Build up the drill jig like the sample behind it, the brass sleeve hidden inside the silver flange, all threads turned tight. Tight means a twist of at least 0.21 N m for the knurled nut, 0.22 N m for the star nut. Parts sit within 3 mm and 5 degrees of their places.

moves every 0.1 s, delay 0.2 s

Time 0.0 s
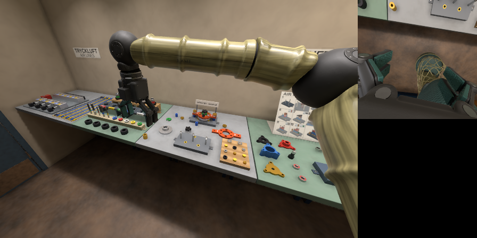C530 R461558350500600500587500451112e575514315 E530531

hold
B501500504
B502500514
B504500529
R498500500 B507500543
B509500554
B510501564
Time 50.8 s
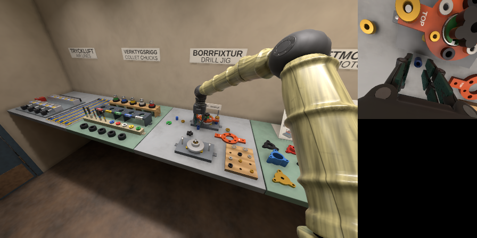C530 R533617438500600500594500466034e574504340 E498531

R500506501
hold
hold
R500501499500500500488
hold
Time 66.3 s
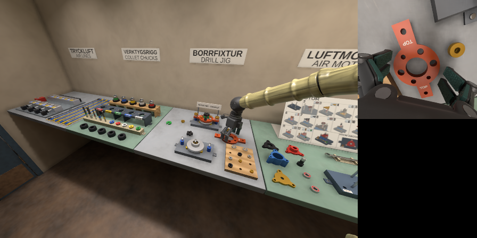C530 R582626411500600500582500558112e626508317 E498531

R500509499
R500504500
R499501500
hold
R499499500500500500486
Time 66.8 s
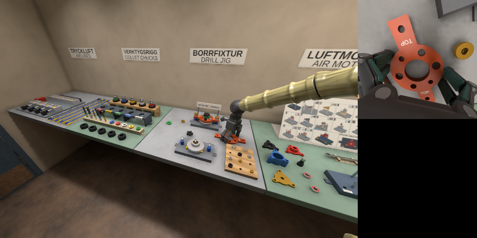C530 R582631410500600500582500558112e626510318 E498531

R500499500
hold
hold
hold
R499500500500500500492
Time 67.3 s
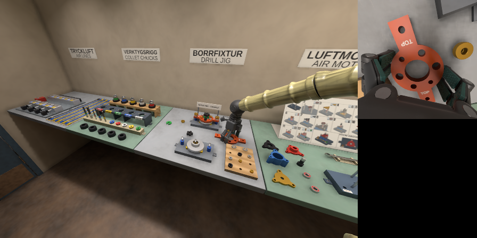C530 R582631410500600500582500557104e625509318 E498531

hold
hold
R499490499e503498496
R495479498e502493492
R481471492e495485491
R465470486e487480493
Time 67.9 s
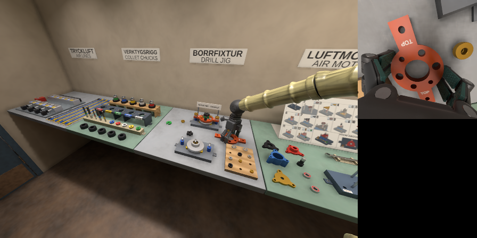C530 R582630410500600500582500557104e626509317 E498531

R455473482
R453478480
R453482480e479481498
R452482481e479483499
R452482480e477483499
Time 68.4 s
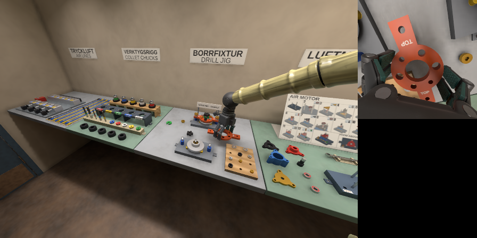C530 R564616403500600501582499557104e619499314 E498531

R452482480e476483499
R452481480e475484499
R452483481e474485499
R453490481e473488502
R456498482e474491505
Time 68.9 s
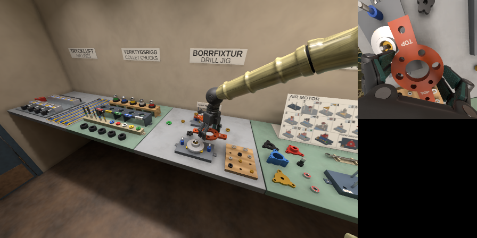C530 R536606391500600500582499557104e603487313 E498531

R472509488
R489516496
R499513500
hold
hold
